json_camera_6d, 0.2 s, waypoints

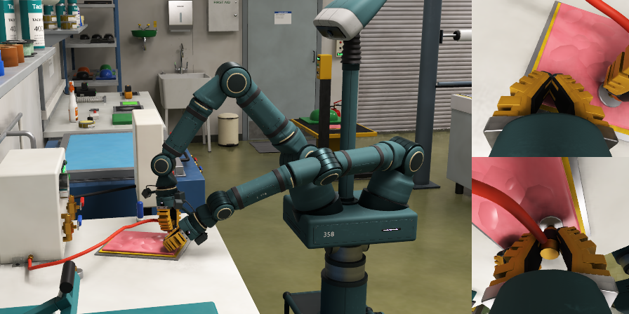R -205 215 1954, 10 99 12, 41 -15 90, 17. L -201 260 1865, -79 59 13, -1 -23 97, 0. Camera 717, 0 -97 -23
{"right": {"position": [-0.205, 0.215, 1.954], "rotation": [-0.907, 0.037, 0.419, 0.409, -0.155, 0.899], "gripper": 0.017}, "left": {"position": [-0.201, 0.260, 1.865], "rotation": [-0.608, -0.772, -0.186, -0.008, -0.228, 0.974], "gripper": 0.000}}

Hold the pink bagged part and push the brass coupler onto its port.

{"right": {"position": [-0.204, 0.229, 1.958], "rotation": [-0.907, 0.039, 0.420, 0.410, -0.158, 0.898], "gripper": 0.003}, "left": {"position": [-0.201, 0.266, 1.867], "rotation": [-0.615, -0.766, -0.184, -0.006, -0.230, 0.973], "gripper": 0.000}}
